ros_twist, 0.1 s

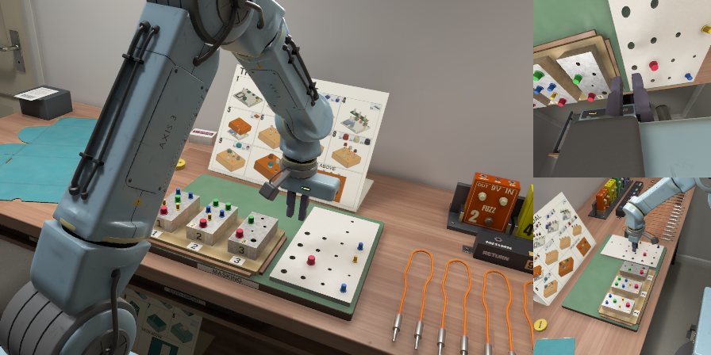R 511 -110 974, 1 1 -100, -1 -100 -1, 13. Base. Camera -200 -325 1441, 82 32 -47, 39 -92 6

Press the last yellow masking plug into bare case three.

twist: {linear: {x: 0.026, y: -0.230, z: -0.033}, angular: {x: 0.00, y: 0.00, z: 0.00}}
gripper: {position: 0.013}
cmd_vel: {linear: {x: 0.000, y: 0.000}, angular: {z: 0.00}}
